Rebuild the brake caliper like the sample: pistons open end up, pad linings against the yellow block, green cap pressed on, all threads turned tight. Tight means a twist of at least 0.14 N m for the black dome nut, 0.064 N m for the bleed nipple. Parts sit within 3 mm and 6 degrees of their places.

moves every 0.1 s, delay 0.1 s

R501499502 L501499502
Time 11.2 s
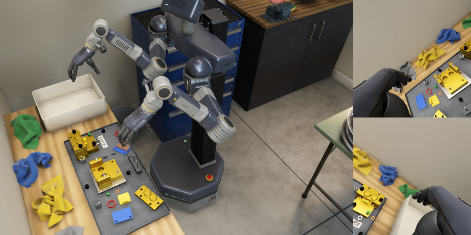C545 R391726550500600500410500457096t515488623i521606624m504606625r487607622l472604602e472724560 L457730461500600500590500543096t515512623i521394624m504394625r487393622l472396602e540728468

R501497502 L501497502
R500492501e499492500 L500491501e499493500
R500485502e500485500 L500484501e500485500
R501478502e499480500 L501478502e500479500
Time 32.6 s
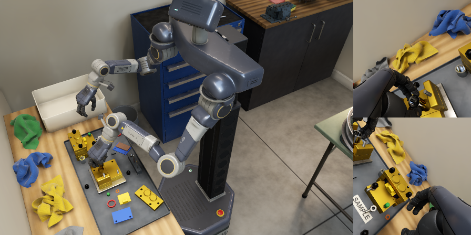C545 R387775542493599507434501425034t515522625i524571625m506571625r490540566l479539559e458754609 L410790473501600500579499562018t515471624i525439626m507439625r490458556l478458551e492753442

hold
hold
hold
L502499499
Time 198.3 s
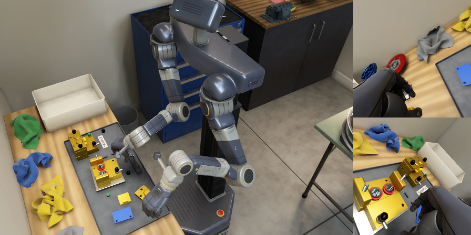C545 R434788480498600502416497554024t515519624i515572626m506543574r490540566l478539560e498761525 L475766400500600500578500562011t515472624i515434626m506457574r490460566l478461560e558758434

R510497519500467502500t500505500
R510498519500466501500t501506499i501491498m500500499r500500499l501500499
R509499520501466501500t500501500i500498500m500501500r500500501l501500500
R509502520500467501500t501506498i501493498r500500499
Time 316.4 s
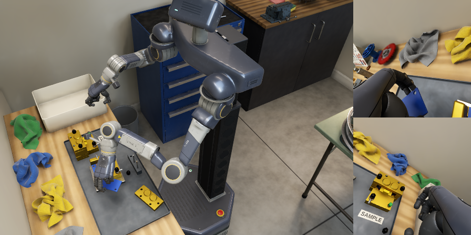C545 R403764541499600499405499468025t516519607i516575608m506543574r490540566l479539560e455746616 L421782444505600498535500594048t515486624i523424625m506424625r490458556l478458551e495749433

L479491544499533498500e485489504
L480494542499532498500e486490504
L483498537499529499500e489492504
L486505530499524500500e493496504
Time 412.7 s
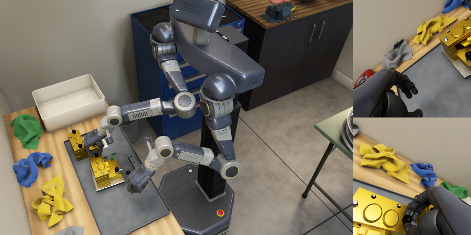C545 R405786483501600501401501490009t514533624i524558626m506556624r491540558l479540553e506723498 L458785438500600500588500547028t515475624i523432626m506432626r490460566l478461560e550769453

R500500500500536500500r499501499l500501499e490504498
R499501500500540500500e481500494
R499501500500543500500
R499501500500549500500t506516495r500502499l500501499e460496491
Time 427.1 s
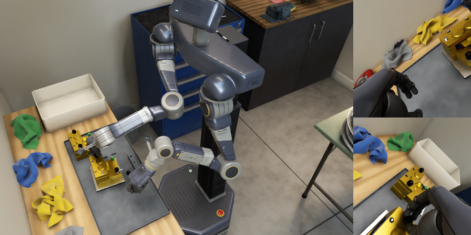C545 R405786482500600501438499578007t509535623i525555625m507557624r490543556l478542551e493721494 L458785437500600500588500547028t515475624i523432626m506432626r490460566l478461560e550770453

R500499501500511500500
R499499501500507500500t517528488i495485493
hold
R499499501499501500500
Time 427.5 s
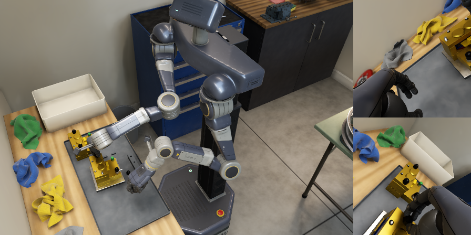C545 R405786482500600502448499585007t509535623i525556625m506557624r490543556l478542551e489721494 L458785437500600500588500547028t515475624i523432626m506432626r490460566l478461560e550770453

Rt519528487
Rt514522492i497488495m499492496
Rt505508499i499496499m500497499
Rt500499500i500501500m500501500
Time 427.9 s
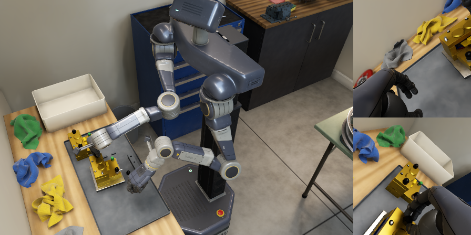C545 R405786482500600501448499585007t510535623i524556625m506557624r490543556l478542551e489721493 L458785437500600500588500547028t515475624i523432626m506432626r490460566l478461560e550770453

Rt500498500i500502500m500502500
Rt501497500i500503500m500504500
Rt501497500i500504500m500504500
Rt505492500i500510500m500510501r500498504l501498502
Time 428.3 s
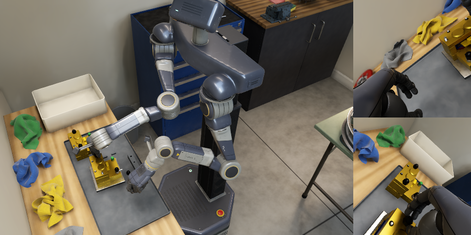C545 R405786482500600501448499585014t508531624i524559626m506560624r490543556l478542551e489721493 L458785437500600500588500547028t515475624i523432626m506432626r490460566l478461560e550770453

Rt507492500m500507501r500499504l501497503
Rt509491501i499507500r500498507l500499504
Rt509492501i499502500l500499503
R501501500500499500500m500501500r500500504l500500502
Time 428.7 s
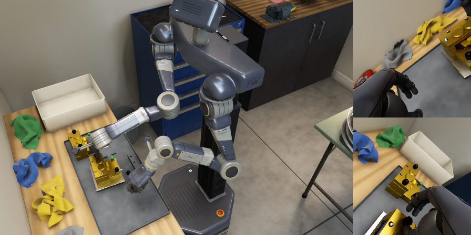C545 R404786483500600501448499586026t514527623i524568626m506567625r490541561l478540555e489721493 L458784438500600500588500547028t515475624i523432626m506432626r490460566l478461560e550770453

R501501499500495500500t504493501r500500502l500500502
R502501500500489500500t502493502r500500502l501500502e511499501
R502500500500479500500t501493502r500500502
R502500499500471499500t499493502r500500502l501500502
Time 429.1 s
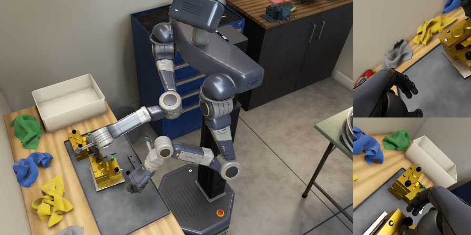C545 R404786483500600501438499579027t520526623i524568626m506568625r490541564l478539557e491721494 L457785437500600500588500547028t515475624i523432626m506432626r490460566l478461560e550769453

R502501499500465499500t497492502e527499505
R503501500500462499500t495491502l500500502
R502502502500468500500t494494501
R501503503501478501500t494496500e510493501
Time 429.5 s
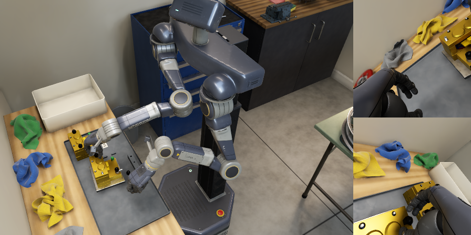C545 R404785482501600500407500538032t519521625i524568626m506568625r490541566l479539559e502719495 L458785437500600500588500547028t515475624i523432626m506432626r490460566l478461560e550769453

R501503503501488500500t494498500
Rt499504499
Rt501506499
R501499502500500501500
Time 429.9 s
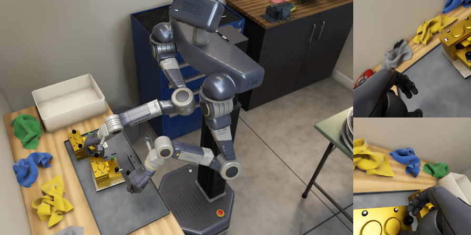C545 R404786482501600501403500523033t514521625i524568626m506568625r490541566l479539560e505717495 L457785437500600500588500547028t515475624i523432626m506432626r490460566l478461560e550769453

hold
Rt500504500i500495500m500496500
Rt500505500m500495500
Ri500494500m500495500
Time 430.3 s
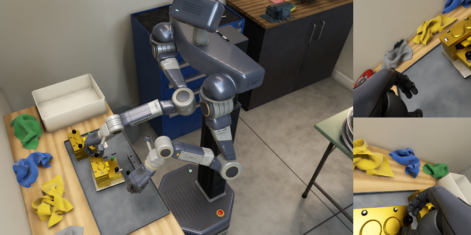C545 R405786482500600501403499523026t515526624i524566626m506567625r490541566l479539560e505717495 L458785437500600500588500547028t515475624i523432626m506432626r490460566l478461560e550769453

Rt500505500i500494500m500495500
Rt500504500i500494500m500495500
Rt500504500i500494500m500495500
Rt500505500i500499500m500495500
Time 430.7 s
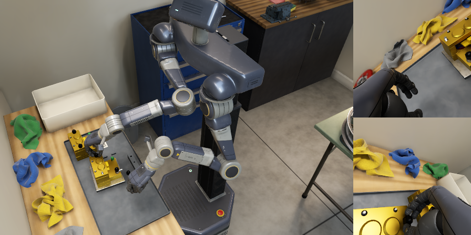C545 R405786482500600501403499523015t515531625i524560626m506560625r490541566l479539560e505717495 L458785437500600500588500547028t515475624i523432626m506432626r490460566l478461560e550769453

Rt500500499m500495500
Rt501507498i499494498m500497499
Rt502516494i498488496m500494496r500500497l500500498
R500500501500501500500t502521493i498486495m499492495l501500497
R500499501500504500500r500500497
R500499501500509500500r500500497l501501497
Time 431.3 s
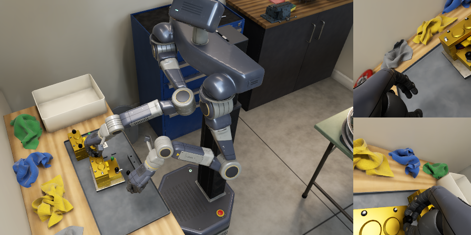C545 R405786482500600501403500524010t515533624i524558626m506557625r490541564l478539558e505717496 L458785437500600500588500547028t515475624i523432626m506432626r490460566l478461560e550769453

R500499501500516500500i497490496r500500497
R500499501499523500500t504521493i497489496m500492496l500500498
R500499502499528500500t505519493i497490496m500493496r500500497l500500498
R500499502500531500500m500492496l500500498e477501495
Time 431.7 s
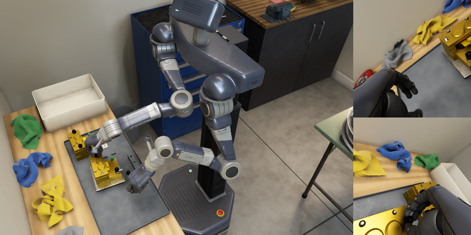C545 R405786482500600501411500546008t512534624i525556625m505557625r490541561l479540555e502721496 L458785437500600500588500547028t515475624i523432626m506432626r490460566l478461560e550769453

R500499502500526500500t508519493r500501497l500501498
R500499501500518500500t509520493i496489496l500501498
R500499501500509500500t511523491i496488495m500490495r500501498
Rt512525490i496487495m500489495r500501498l500501498
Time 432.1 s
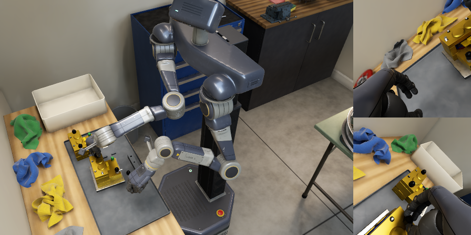C545 R405786482500600501435499576007t509534623i525556625m506557624r490541558l478541553e494721494 L458785437500600500588500547028t515475624i523432626m506432626r490460566l478461560e550770453

Rt513527489i497486494m500488494
Rr500501499
R500499501499501500500t514527489r499501499
R500499501499504500500
R500499500500507500500
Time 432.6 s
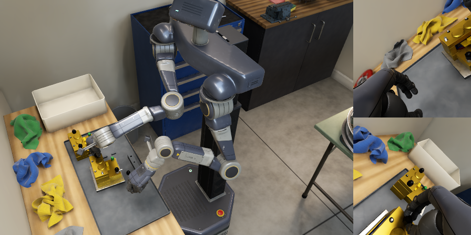C545 R405786482500600501437499577007t510535623i525555625m507557624r490542556l478542551e493721494 L458784438500600500588500547028t515475624i523432626m506432626r490460566l478461560e550770453

R500499500500510500500t515527489i495486494m498488494
R500499500499512500500e487495498
R500499500499508500500t517527489i495485494
hold
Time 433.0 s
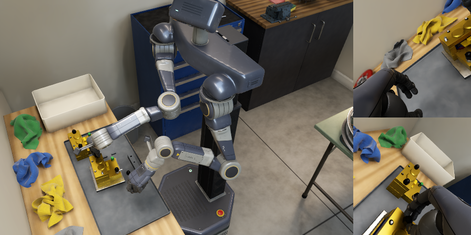C545 R405786482500600501448499585007t509535623i524556625m507557624r489543556l478542551e489720493 L458785438500600500588500547028t515475624i523432626m506432626r490460566l478461560e550770453

hold
R500500500500506500500t518527488i497484493
R500500500500511500500
R500499501499508500500t519527488
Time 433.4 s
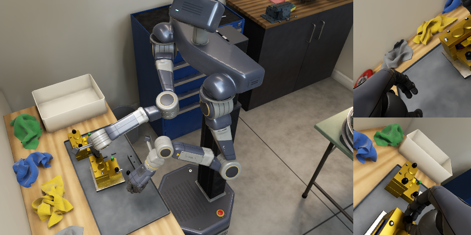C545 R405786482500600501453499588007t509535623i524556626m506557624r489543556l478542551e487720493 L458785437500600500588500547028t515475624i523432626m506432626r490460566l478461560e550769453

R499499500i495484492
Ri494482492m499492496
hold
Rt514520492i495486494m500494497
Rt505507498i498495498m500499499
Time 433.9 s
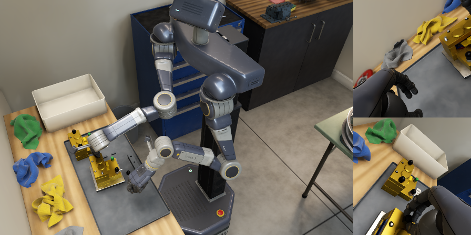C545 R405786482500600501459499591004t510536623i526557626m505553623r489543556l478542551e485720493 L458785437500600500588500547028t515475624i523432626m506432626r490460566l478461560e550769453

Rt500499500i500501500m501502500
Rt500498500i500502500m501503501
Rt501496500i500503500m501504501
Rt502496500i500504499m500505500
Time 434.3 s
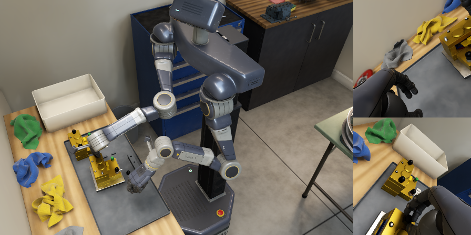C545 R405786482500600501459499591008t508534623i526559626m506555623r489543556l478542551e485720493 L458785437500600500588500547028t515475624i523432626m506432626r490460566l478461560e550769453

Rt504490501i500510499m500513501r500500503l500499504
Rt506490501i498509499m500515501r500499503l500499503
R500500501500500500500t507489501i498506500r500498507l501498506
Rt507490501m500503501r500499503l501499503
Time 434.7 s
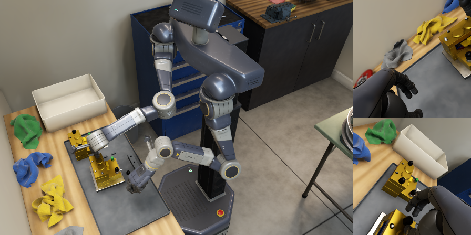C545 R404786482500600501459499591025t513528623i525568625m506568624r490542558l478541553e485720493 L457785438500600500588500547028t515475624i523432626m506432626r490460566l478461560e550769453

R502500500t505491502
R502495500t503492502r500500502l500500502
R501489501500499500500t502492502
R499483508500494500500t498501500m500499500e510491498
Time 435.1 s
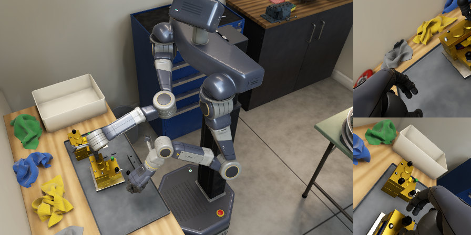C545 R405784482500600501459499591034t518520625i524569625m506569625r490541562l478539557e485719493 L458785437500600500588500547028t515475624i523432626m506432626r490460566l478461560e550769453

R499481514500490500500t497505499r500500502l501500502
R500488511500493500500t497506499r500500502 Le502495486
Le505490472
R500500501t499502500 Le505486468
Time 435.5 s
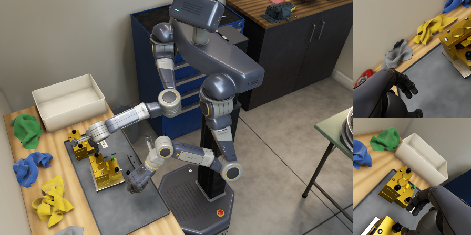C545 R404778486500600501450499587030t516524624i524569625m506568625r490541565l479539559e490716492 L458784438500600500588500547028t515475624i523432626m506432626r490460566l478461560e551768450

Rr500499501 Le504484468
Le503482469
Le502481470
R500498507499496500500 L500499503500498500500e499484475
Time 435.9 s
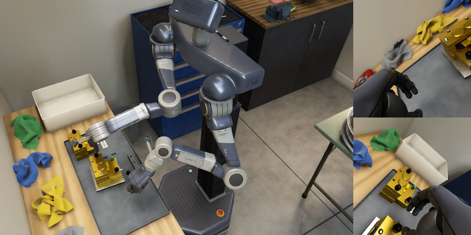C545 R404779486500600501450499587029t515525624i524569625m506568625r490540566l479539559e490717492 L458785437500600500588500547028t515475624i523432626m506432626r490460566l478461560e553762436

R498495521499484500500 L498502507500494500500e492496491
R496492536500473499500 L495505512500489500500
R495492544500468499500e525492503 L492507519500481500500
R494494543500468500500e516483500 L489509523500476500500
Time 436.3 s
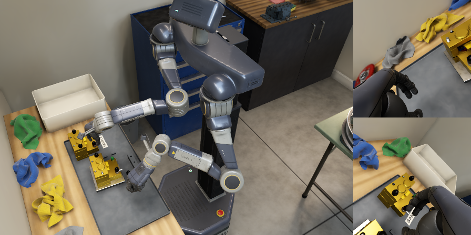C545 R403776496501600500427501569029t515525624i524569625m506568625r490540566l479539559e498716493 L456786441500600500581500559028t515475624i523432626m506432626r490460566l478461560e550760432

R495496537501472501500e505475497 L489510523500476500500
R496496531501477501500 L491510521500478500500
R497497528501479500500 L492510520500479500500
R497497528501480500500e485489496 L492510520499479499500
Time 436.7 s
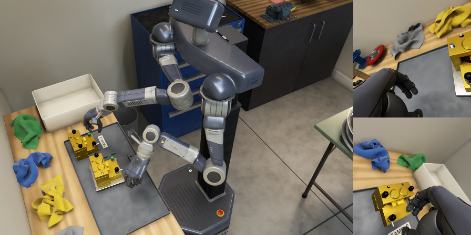C545 R401775512500600500406500535029t515525624i524569625m506568625r490540566l479539559e501706492 L451791450500600501555500583028t515475624i523432626m506432626r490460566l478461560e536769446

R497497529501480500500e486510498 L492509521499479499500
R497497529500479500500e485532501 L491509521500479500500
R496497524500481500500e484539503 L491508519500481501500
R497497517500485500500e485533504 L493505516500486501500
